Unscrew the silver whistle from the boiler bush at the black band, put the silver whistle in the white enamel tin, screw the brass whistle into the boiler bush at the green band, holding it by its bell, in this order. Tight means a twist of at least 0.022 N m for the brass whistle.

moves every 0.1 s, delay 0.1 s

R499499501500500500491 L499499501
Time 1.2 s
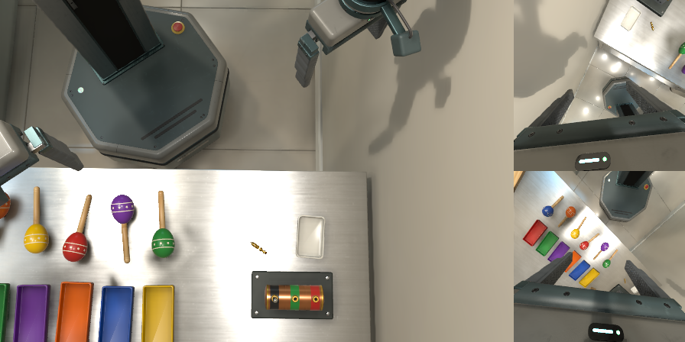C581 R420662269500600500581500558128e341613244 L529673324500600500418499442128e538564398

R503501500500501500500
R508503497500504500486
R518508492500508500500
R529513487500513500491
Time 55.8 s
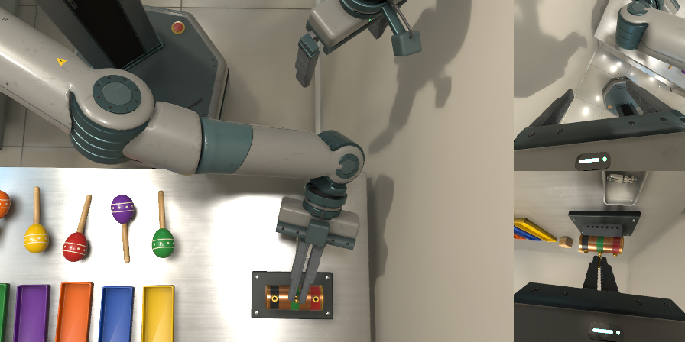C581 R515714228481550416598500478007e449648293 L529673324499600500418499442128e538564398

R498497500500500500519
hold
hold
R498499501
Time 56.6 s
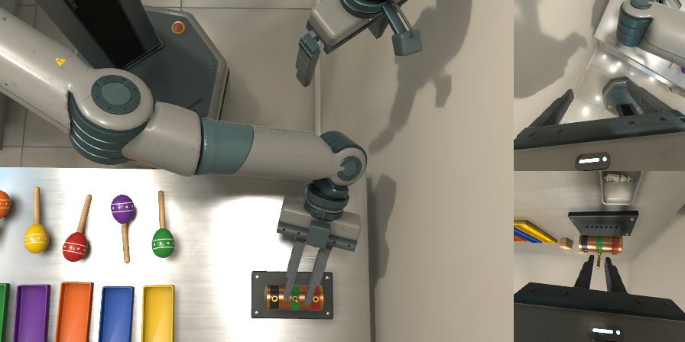C581 R516713228480557420597497474026e448646291 L530673324499600500418499442128e538564398

R499497501519509486500
R499497501519509486500
R498498501519509485500
R498498500519509486500
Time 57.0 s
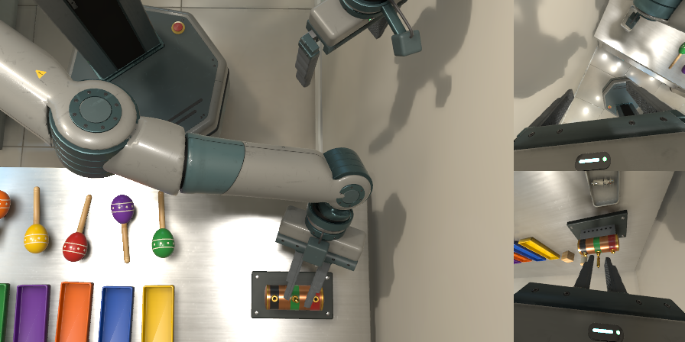C581 R516713228483575436592489463026e445641285 L529673324499600500418499442128e538564398

R498497500519509486500
R498497500519509486500
R498498500519510486500
R498498500519510485500
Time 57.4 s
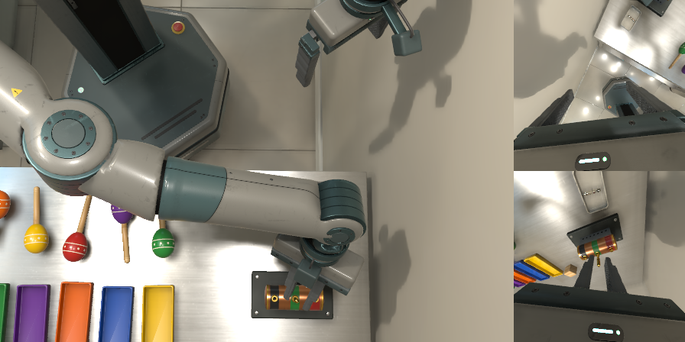C581 R516713228490589455585484450026e440638278 L529673324499600500418499442128e538564398

R498499500519509485500
R497499501519509485500
R498499501519509486500
R497498501519509486500
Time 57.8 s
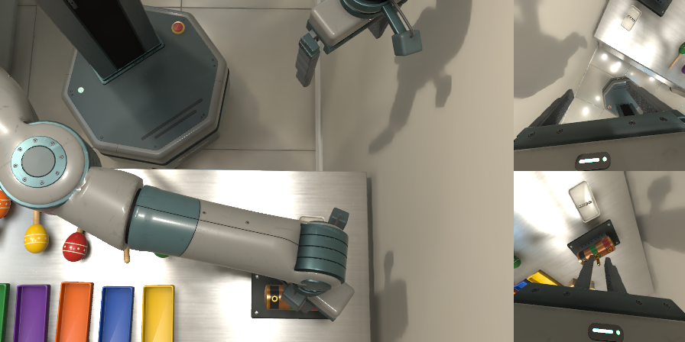C581 R516713228502597476577483438026e434638272 L529673324499600500418499442128e538564398

R498498501519509486500
R498498501519509486500
R498499500519509486500
R497499501519509486500
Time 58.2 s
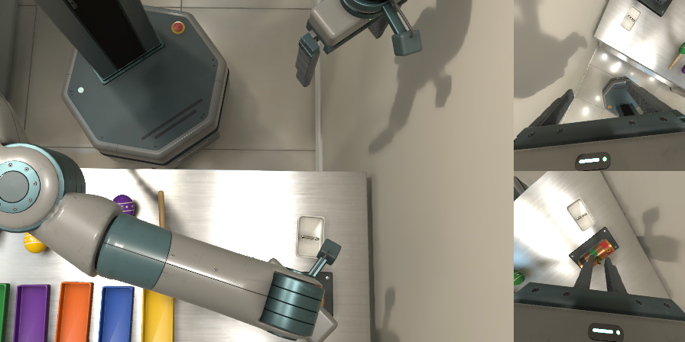C581 R516712228515599497567487427026e428640267 L529673324499600500418499442128e538564398

R497500501518510485500
R498499501518510485500
R497499501519510486492
R498499501519509486500
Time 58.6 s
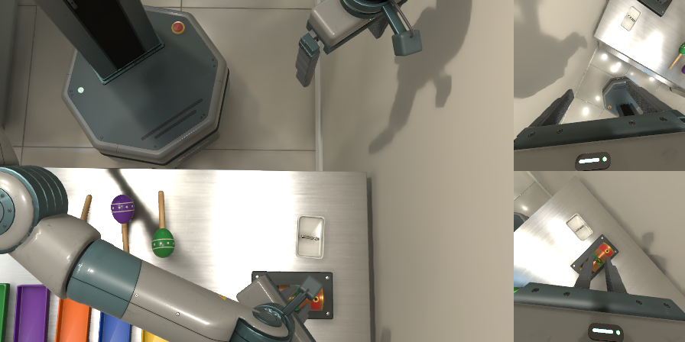C581 R516713228532594514557493418018e421645262 L529673324499600500418499442128e538564399

R498499502516508488500
R498500501510505492500
R498498502
hold
